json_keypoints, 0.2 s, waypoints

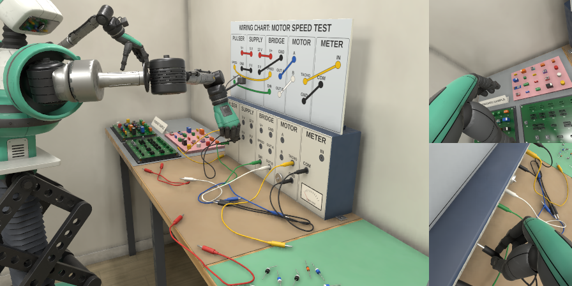R 618 -320 118, 33 24 -92, -32 -88 -34, 0, tips 16 37 124, 16 58 125, 7 45 63, -10 43 56, -22 42 51. L 512 113 353, 0 0 -100, -100 0 0, 96, tips 15 12 123, 21 -106 124, 4 -106 125, -13 -107 122, -28 -104 102. Base. Camera -320 -1164 510, 67 67 -31, 70 -71 -1
{"right": {"points": [579.0, -348.5, 228.0, 621.4, -311.4, 121.5, 615.0, -329.1, 114.7], "thumb": [16.0, 36.5, 123.9], "index": [16.0, 57.7, 125.0], "middle": [6.8, 45.0, 62.7], "ring": [-10.3, 42.8, 55.8], "little": [-22.1, 42.1, 51.2]}, "left": {"points": [511.6, 113.2, 473.2, 453.9, 112.8, 353.1, 569.9, 112.8, 353.3], "thumb": [15.1, 12.0, 123.1], "index": [21.1, -105.7, 124.2], "middle": [4.0, -106.2, 125.3], "ring": [-12.5, -106.9, 121.6], "little": [-28.1, -104.4, 102.2]}, "base": [0.0, 0.0, 0.000]}

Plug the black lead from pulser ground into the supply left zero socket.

{"right": {"points": [580.5, -348.7, 227.9, 623.9, -312.1, 121.7, 617.4, -329.7, 114.9], "thumb": [17.1, 44.4, 121.2], "index": [17.3, 49.1, 121.9], "middle": [6.8, 45.1, 62.7], "ring": [-10.4, 42.9, 55.4], "little": [-21.5, 41.6, 51.2]}, "left": {"points": [511.6, 113.3, 473.2, 453.9, 112.9, 353.0, 569.9, 112.8, 353.3]}, "base": [0.2, 0.0, 0.001]}
